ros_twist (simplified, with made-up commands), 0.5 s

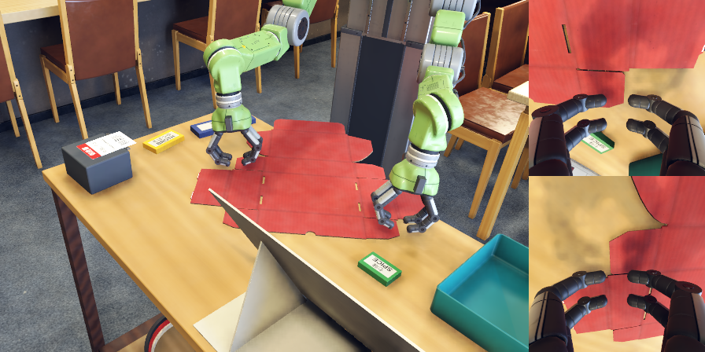R 493 -135 24, 6 19 -98, -48 86 14, 26, tips 19 -21 131, 18 21 131, -18 21 131, -18 -21 130. L 504 277 24, 20 -5 -98, -44 89 -14, 26, tips 19 21 131, 18 -21 130, -18 -21 130, -18 21 131. Base. Camera 1336 441 672, -72 -42 -56, -53 85 4

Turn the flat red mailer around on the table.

right_twist: {linear: {x: -0.007, y: 0.004, z: -0.043}, angular: {x: 0.00, y: 0.00, z: 0.00}}
right_gripper: {position: 0.026}
right_thumb: {thumb_x: 0.000, thumb_y: 0.000, thumb_z: 0.000}
right_index: {index_x: 0.000, index_y: 0.000, index_z: 0.000}
right_middle: {middle_x: 0.000, middle_y: 0.000, middle_z: 0.000}
right_ring: {ring_x: 0.000, ring_y: 0.000, ring_z: 0.000}
left_twist: {linear: {x: 0.000, y: -0.007, z: -0.042}, angular: {x: 0.00, y: 0.00, z: 0.00}}
left_gripper: {position: 0.026}
left_thumb: {thumb_x: 0.000, thumb_y: 0.000, thumb_z: 0.000}
left_index: {index_x: 0.000, index_y: 0.000, index_z: 0.000}
left_middle: {middle_x: 0.000, middle_y: 0.000, middle_z: 0.000}
left_ring: {ring_x: 0.000, ring_y: 0.000, ring_z: 0.000}
cmd_vel: {linear: {x: 0.000, y: 0.000}, angular: {z: 0.000}}
